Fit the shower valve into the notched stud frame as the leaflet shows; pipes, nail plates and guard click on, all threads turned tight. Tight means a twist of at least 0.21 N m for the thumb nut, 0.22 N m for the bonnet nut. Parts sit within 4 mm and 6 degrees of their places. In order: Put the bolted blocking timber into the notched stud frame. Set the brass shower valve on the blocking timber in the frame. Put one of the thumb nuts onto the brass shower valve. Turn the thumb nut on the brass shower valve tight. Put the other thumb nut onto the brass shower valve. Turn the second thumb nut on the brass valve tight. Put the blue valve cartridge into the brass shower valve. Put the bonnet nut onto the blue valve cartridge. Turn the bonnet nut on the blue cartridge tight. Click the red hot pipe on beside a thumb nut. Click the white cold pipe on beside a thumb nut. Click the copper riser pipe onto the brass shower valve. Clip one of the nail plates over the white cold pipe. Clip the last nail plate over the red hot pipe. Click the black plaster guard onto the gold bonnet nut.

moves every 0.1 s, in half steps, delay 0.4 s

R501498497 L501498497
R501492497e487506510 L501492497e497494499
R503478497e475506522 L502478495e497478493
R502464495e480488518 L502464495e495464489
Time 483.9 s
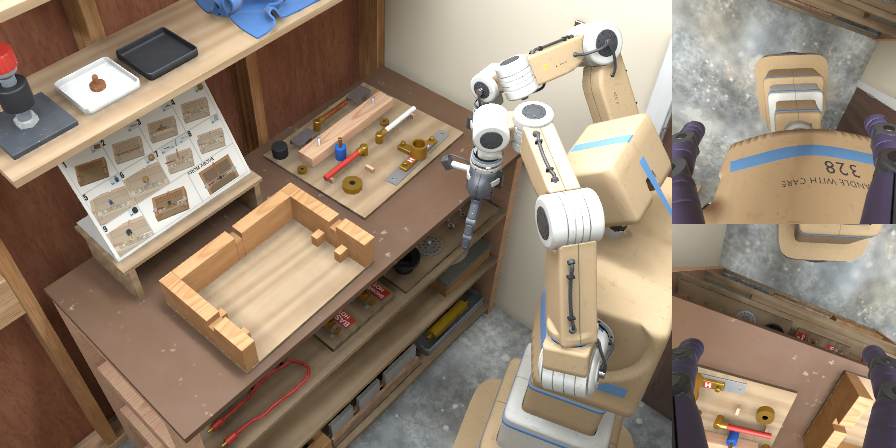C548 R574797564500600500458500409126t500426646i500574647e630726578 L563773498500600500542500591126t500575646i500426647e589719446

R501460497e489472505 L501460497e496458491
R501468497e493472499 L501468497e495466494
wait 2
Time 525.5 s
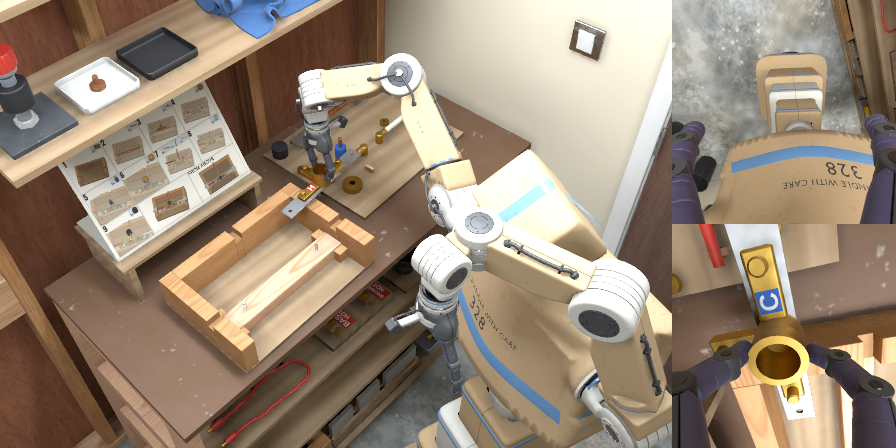C548 R475822583502600501556500417039t500468645i500523646e527738569 L533765414500600500456500590126t500575646i500426647e592710399

R469488393e467492467
R481486392e472490467
R490486392499502503500
R492486391
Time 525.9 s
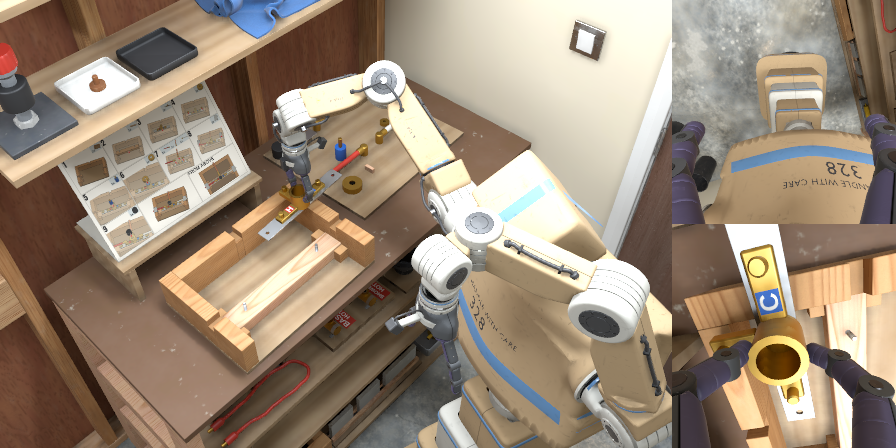C548 R463822563501600501555500417039t500468645i500523646e517737562 L533765414500600500456500590126t500575646i500426647e592710399

R490492392
R484504402
R482520418498502501500
R487534447
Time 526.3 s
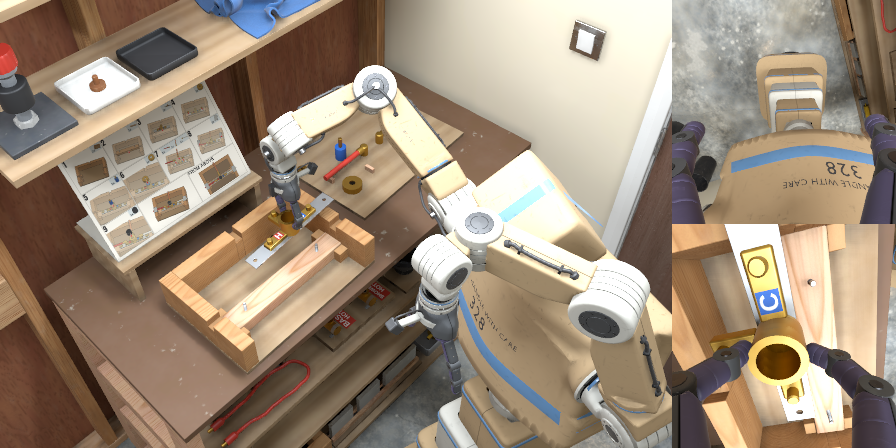C548 R460821540500600501555501416039t500468645i500523646e512735555 L533765414500600500456500590126t500575646i500426647e592710399

R493540475
R498524495
hold
hold
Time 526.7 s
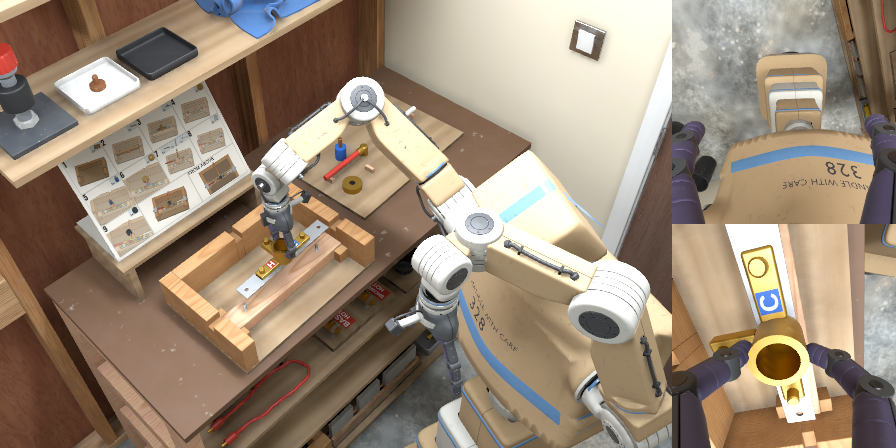C548 R456826522501600501554500416039t500468645i500523646e504736546 L533765414500600500456500590126t500575646i500426647e592710399

hold
R504492498
hold
R502496499
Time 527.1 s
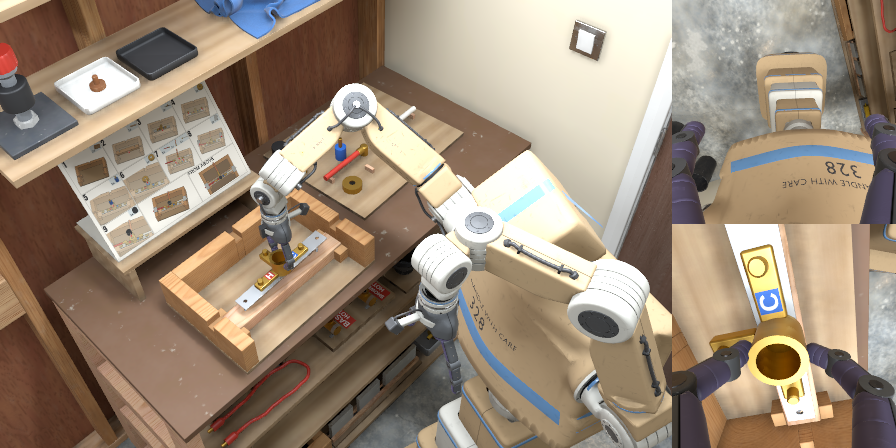C548 R456830522500600500554500416039t500468645i500523646e502738546 L533765414500600500456500590126t500575646i500426647e592710399

R500500500
R499500498
R500500500
R502500499
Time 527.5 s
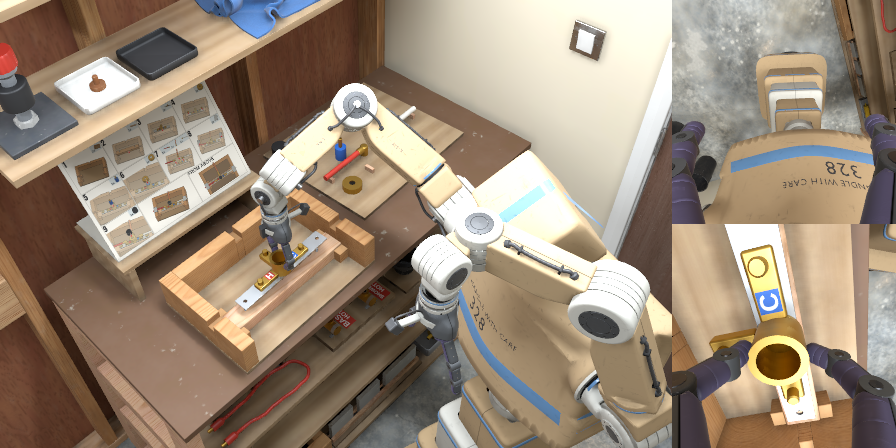C548 R456831522500600500554500416039t500468645i500523646e502738546 L533765414500600500456500590126t500575646i500426647e592710399

R504500500
R504498498
R504498498
R504498498
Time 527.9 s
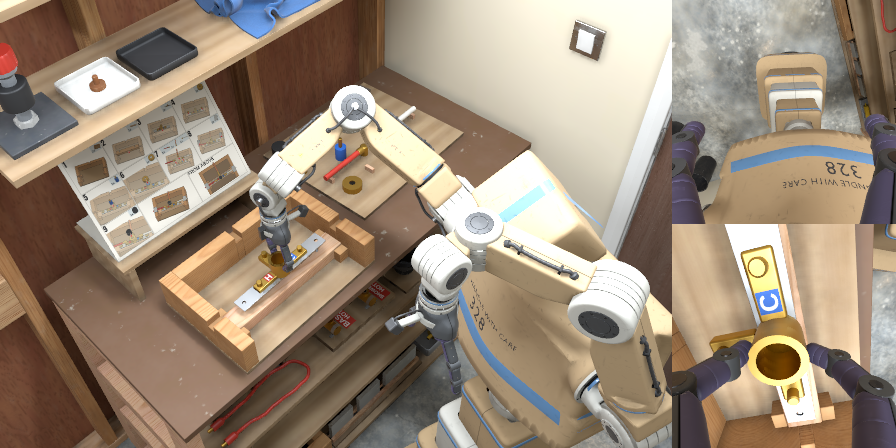C548 R455832522500600500554500416039t500468645i500523646e501739545 L533765414500600500456500590126t500575646i500426647e592710399

R504498498
hold
hold
hold
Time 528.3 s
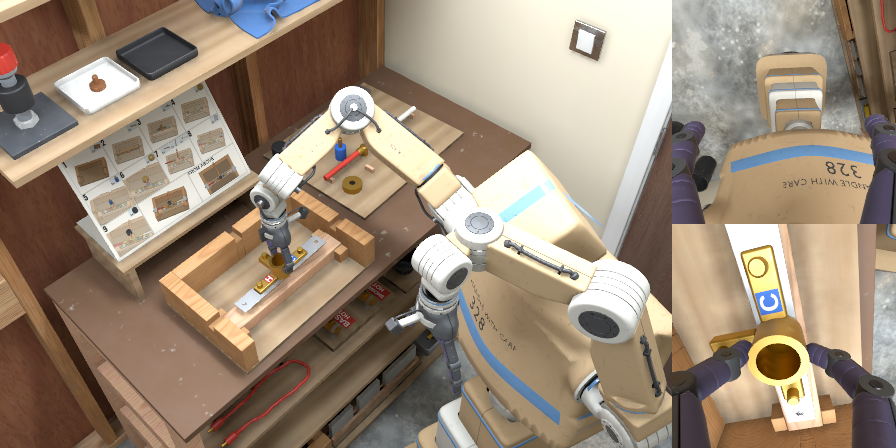C548 R455834522500600500554500416039t500468645i500523646e501740546 L533765414500600500456500590126t500575646i500426647e592710399

hold
hold
R504492500
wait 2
R505508502
R508524503
R507524501
R504512500
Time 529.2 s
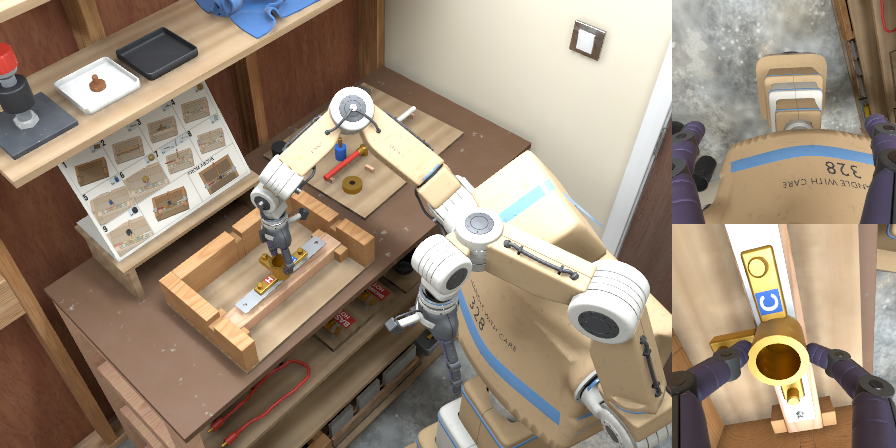C548 R455834522500600500554500416039t500468645i500523646e501740546 L533765414500600500456500590126t500575646i500426647e592710399

R504500498501498502500
hold
hold
hold
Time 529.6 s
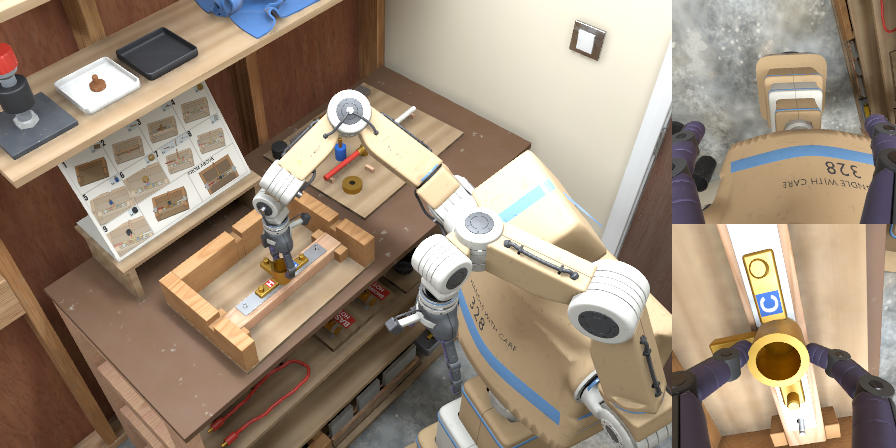C548 R455840522500600500554500416039t500468645i500524646e499743547 L533765414500600500456500590126t500575646i500426647e592710399

R504498500t500518495i500474490
Rt500499500i500499500
Rt500498500i500502500
Rt500496500i500504500
Rt500491500i500515500
Rt500489501i500517500
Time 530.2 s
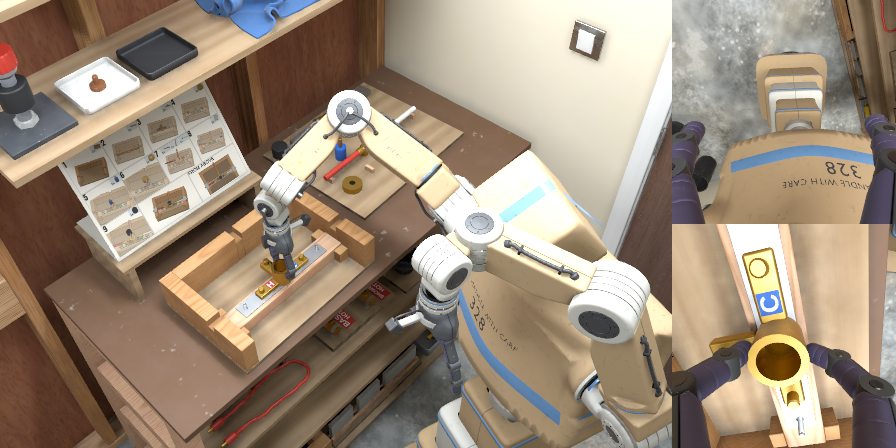C548 R456840522499600500555500416041t500467645i500524646e499743547 L533765414500600500456500590126t500575646i500426647e592710399

Rt500495501i500512500
Rt500502500i500505500
Rt500504500
Ri500499500
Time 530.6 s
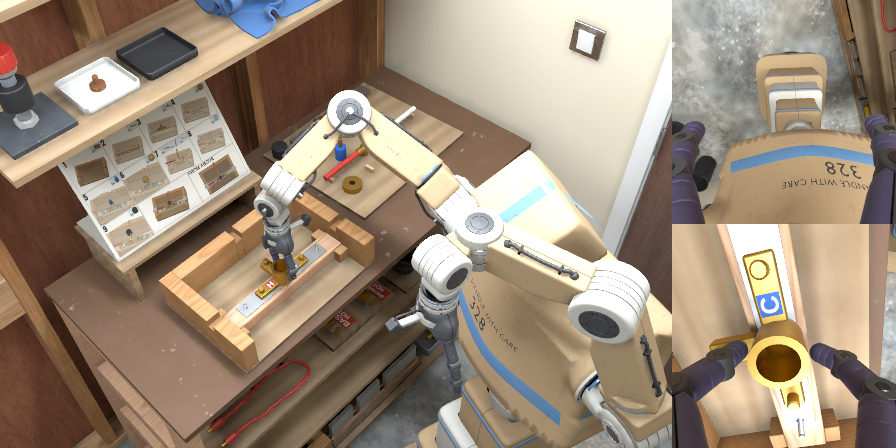C548 R456840522500600500555500416061t500458646i500536647e499743547 L533765414500600500456500590126t500575646i500426647e592710399

hold
hold
R502478499t500510500i500490500
R502460499t500509499i500487499
R504454498t500504500i500496500
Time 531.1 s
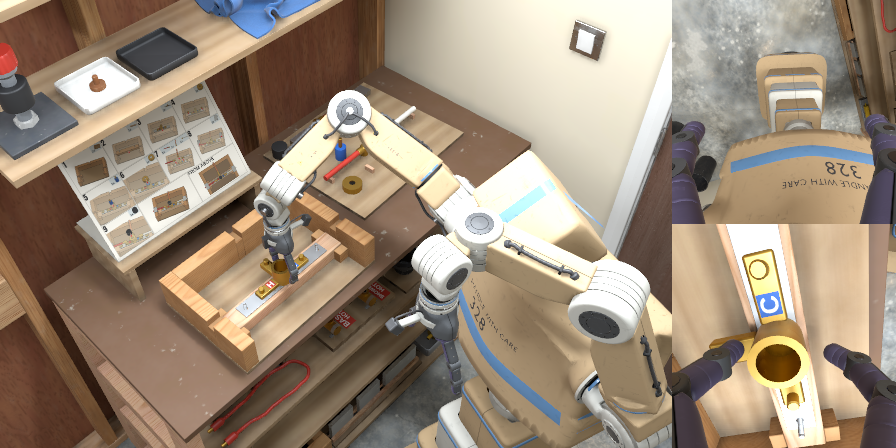C548 R456840522500600500555500416064t500459646i500540647e499743547 L533765414500600500456500590126t500575646i500426647e592710399

R504460498t500503500i500496500
R502474499t500516497i500480495
Rt500503500i500498500
hold
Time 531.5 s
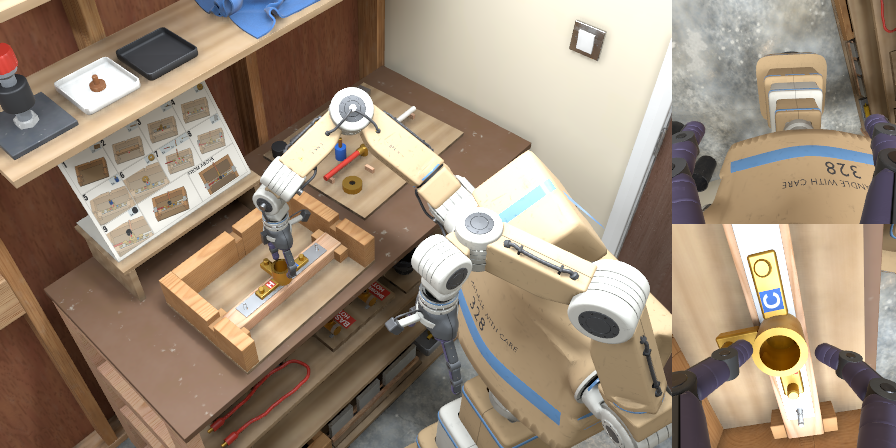C548 R456834522499600500555500416047t500467646i500531646e501740547 L533765414500600500456500590126t500575646i500426647e592710399

hold
hold
B498499500
B492497502
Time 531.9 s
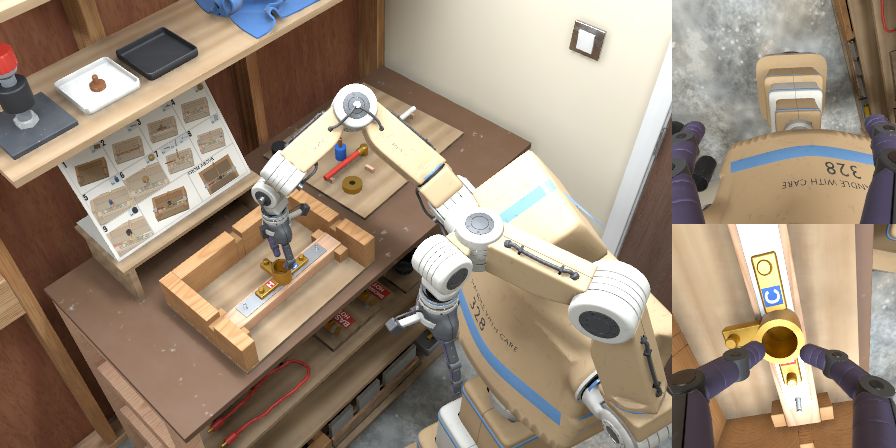C548 R456831522500600500555500416036t500473646i500525646e502738546 L533765414500600500456500590126t500575646i500426647e592710399

B482494505
R508496503500500500500 B472490508
B463486511
B456483514
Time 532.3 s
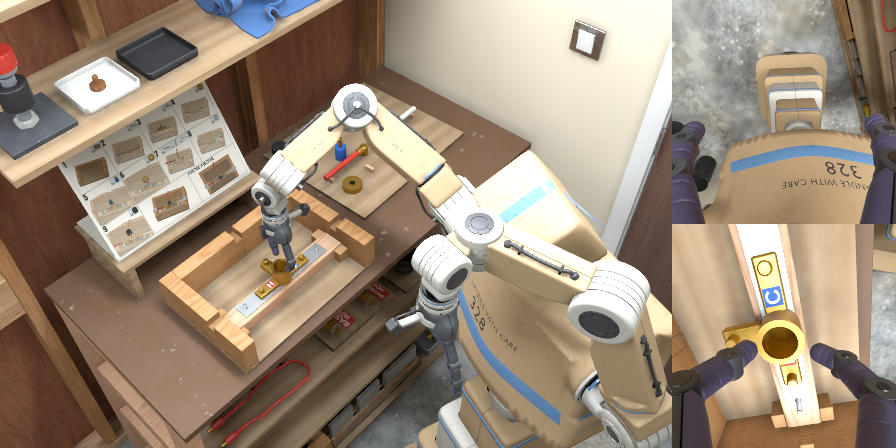C548 R456831523500600500555500416043t500470646i500529646e503738547 L534765414500600500456500590126t500575646i500426647e593710400

B448480516
B443478517
B439476518
B436475519
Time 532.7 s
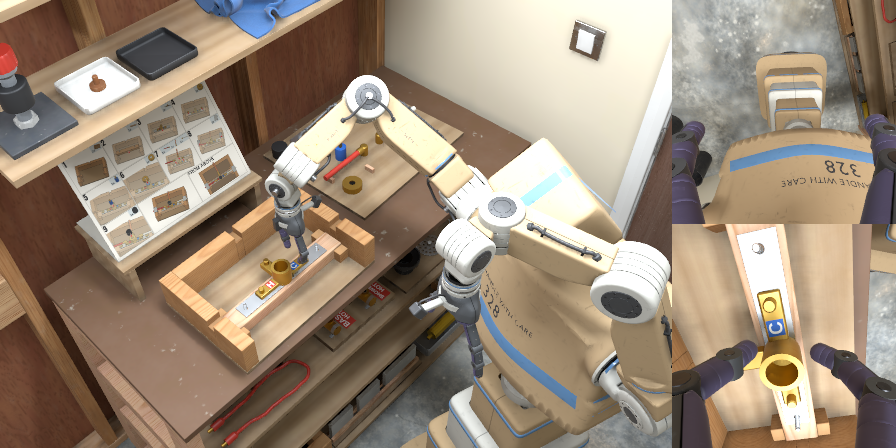C548 R466831530500600500557500418043t500470646i500529646e511738556 L547765425500600500453500588126t500575646i500426647e606710412

B435475519
B436476519
B440477518
B444478516
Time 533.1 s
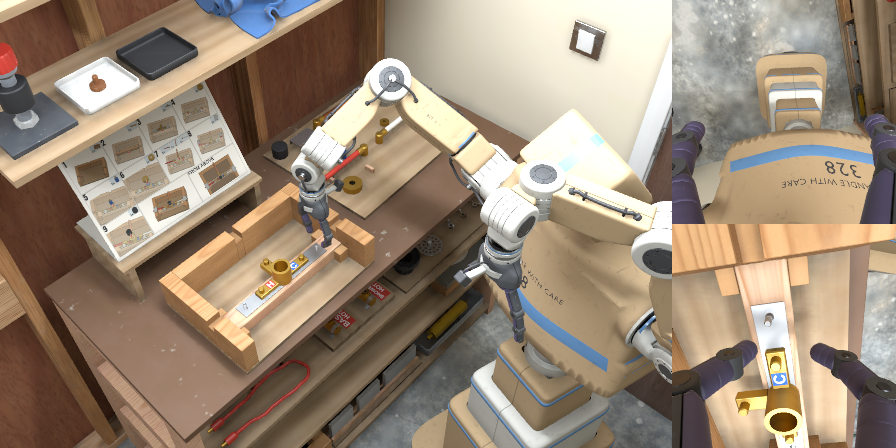C548 R480831544500600500562500421043t500470646i500529646e524738572 L566765443500600500448500586126t500575646i500426647e626710433

B449480515
B459484512
B466487510
B476491507
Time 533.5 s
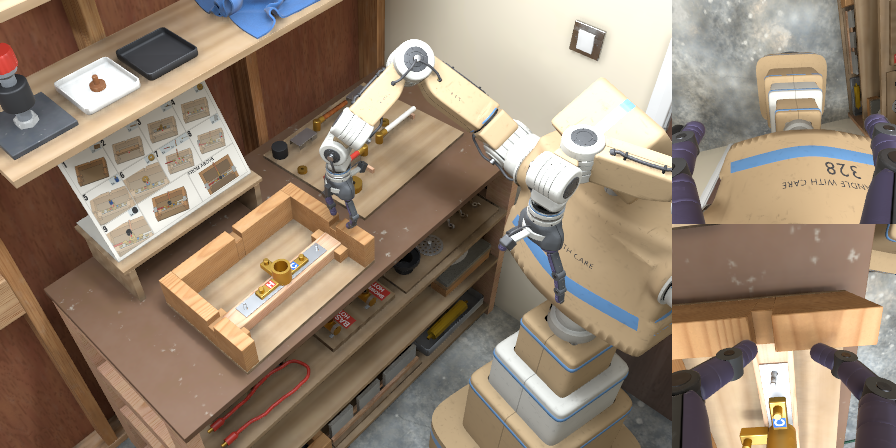C548 R494831558500600500566500425043t500470646i500529646e536738588 L586765462500600500444500583126t500575646i500426647e645710455

B485495504
hold
hold
hold
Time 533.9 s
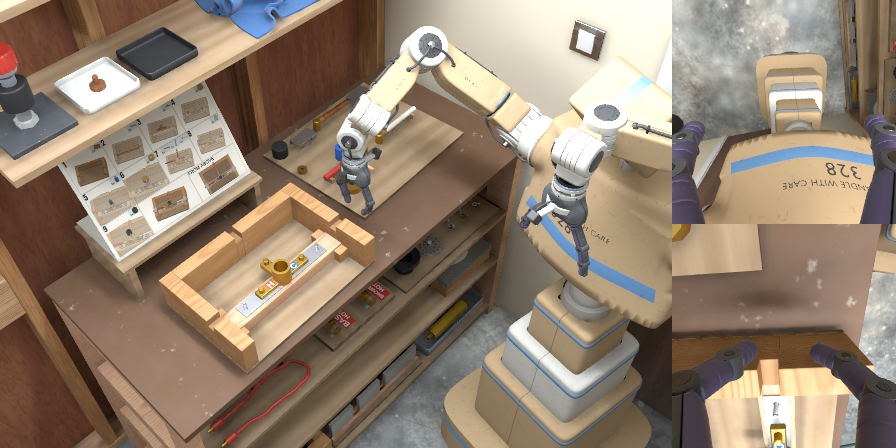C548 R501831567500600500568500427043t500470646i500529646e543738598 L596765474500600500441500581126t500575646i500426647e656710468

hold
hold
hold
hold
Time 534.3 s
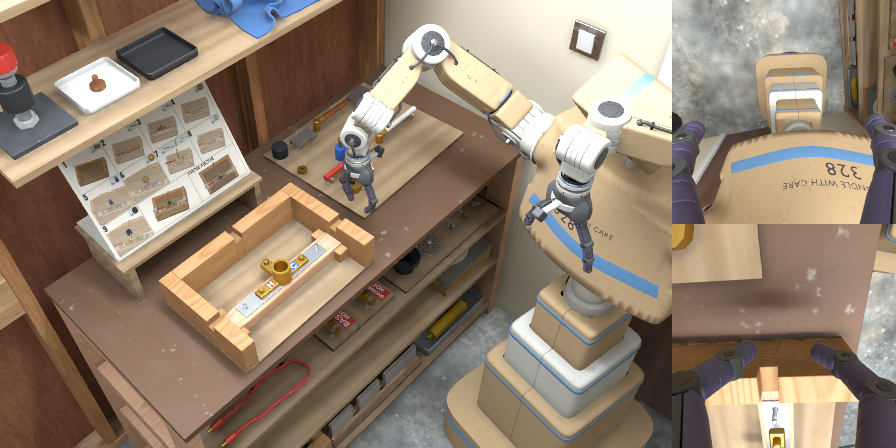C548 R502831567500600500568500427043t500470646i500529646e544738599 L597765474500600500441500581126t500575646i500426647e657710470

hold
R509500529500490500500
R515504561500478500500 L504498500
R520508588500468500500
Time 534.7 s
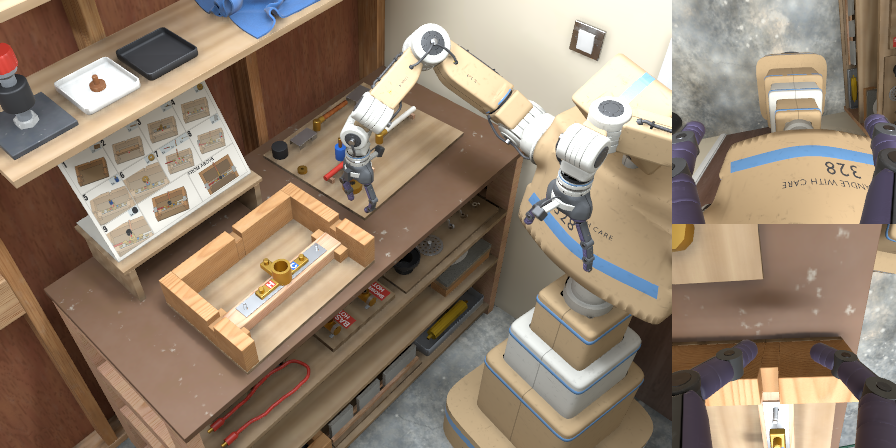C548 R502831568500600500568500427043t500470646i500529646e544738599 L597765474500600500441500581126t500575646i500426647e657710470

R523508597500466500500
R523508604500462500500
R522506602502462499500
R523504604503462501500
